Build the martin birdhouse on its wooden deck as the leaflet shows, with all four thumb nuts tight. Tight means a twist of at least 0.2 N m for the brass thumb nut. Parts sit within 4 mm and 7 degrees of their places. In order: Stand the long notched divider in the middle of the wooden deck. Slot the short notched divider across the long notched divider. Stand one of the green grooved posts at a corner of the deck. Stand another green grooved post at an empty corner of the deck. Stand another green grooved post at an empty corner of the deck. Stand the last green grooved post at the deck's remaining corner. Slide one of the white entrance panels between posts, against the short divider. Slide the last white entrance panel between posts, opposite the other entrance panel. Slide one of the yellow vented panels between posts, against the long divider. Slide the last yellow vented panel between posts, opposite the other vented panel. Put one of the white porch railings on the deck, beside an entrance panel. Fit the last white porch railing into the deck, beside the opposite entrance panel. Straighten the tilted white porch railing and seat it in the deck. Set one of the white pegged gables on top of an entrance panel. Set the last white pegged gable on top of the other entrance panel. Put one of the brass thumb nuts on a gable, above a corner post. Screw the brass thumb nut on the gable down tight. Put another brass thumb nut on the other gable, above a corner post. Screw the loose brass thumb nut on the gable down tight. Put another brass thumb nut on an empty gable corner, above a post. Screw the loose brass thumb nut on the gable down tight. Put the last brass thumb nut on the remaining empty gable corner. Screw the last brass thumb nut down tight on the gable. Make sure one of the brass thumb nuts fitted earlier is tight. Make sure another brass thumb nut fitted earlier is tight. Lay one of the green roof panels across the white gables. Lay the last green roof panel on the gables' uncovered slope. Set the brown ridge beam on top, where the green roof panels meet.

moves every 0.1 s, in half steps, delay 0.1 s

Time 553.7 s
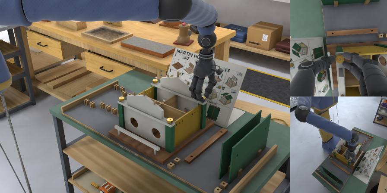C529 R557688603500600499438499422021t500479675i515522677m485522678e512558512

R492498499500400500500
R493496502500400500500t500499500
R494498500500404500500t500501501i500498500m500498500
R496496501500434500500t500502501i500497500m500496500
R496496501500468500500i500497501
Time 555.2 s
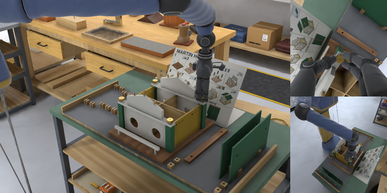C529 R557689603500600499457500410014t500482676i515519678m485520678e512558512

R499494497500598500500
R499494497500598500500t500505498i500496499m500495499
R498496495500600500500t500499500i500501500m500501500
R497496497500554500500t500498500i500502500m500502500
R496496501498472499500t500497500i500503500m500503500
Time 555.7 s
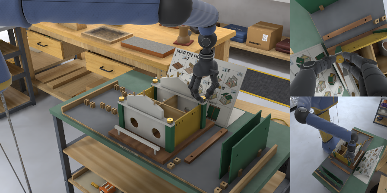C529 R557689602499600500405499469017t500481676i515520678m485521678e512564509

R496496505498416499500
R495496507500400500500e498476523
R493496502500398500500m500500499e500474519
R493494502500400500500
R493496502502400501500t500499500
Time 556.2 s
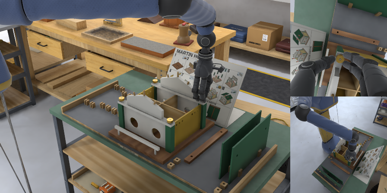C529 R557688603500600499464499407021t500479676i515523678m485522677e512556513

R493498502502400501500t500498500m500500501e501474515
R494496500501420498500t500503500m500497501
R494494500501456498500
R498496499500506500500t500501500m500499500
R503496499500562500500t500501499i500497499m500498499
